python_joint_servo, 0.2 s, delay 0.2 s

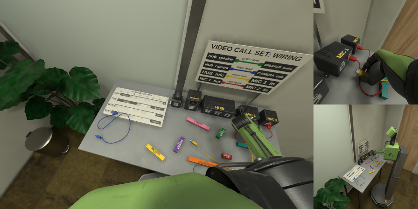R joints -13 43 87 -81 128, 325 -560 39, 25 -16 -96, -42 -91 4, 12, tips 15 33 124, 24 60 126, 6 60 125, -10 43 56. Torso joints 847. Base. Head -9 57. Camera 117 -11 760, 54 -8 -84, -15 -99 0
arm.servo_j([-0.230, 0.743, 1.526, -1.412, 2.235])
arm.gripper.move(0.012)
arm.move_thumb(0.015, 0.033, 0.124)
arm.move_index(0.024, 0.060, 0.126)
arm.move_middle(0.006, 0.060, 0.125)
arm.move_ring(-0.010, 0.043, 0.056)
torso.move(0.847)
base.move(0.000, 0.000, 0.000)
head.move(-0.150, 1.000)

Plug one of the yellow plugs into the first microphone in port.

arm.servo_j([-0.090, 0.717, 1.377, -1.359, 2.133])
arm.gripper.move(0.000)
arm.move_thumb(0.017, 0.053, 0.117)
arm.move_index(0.022, 0.048, 0.122)
arm.move_middle(0.006, 0.052, 0.121)
head.move(-0.148, 1.000)
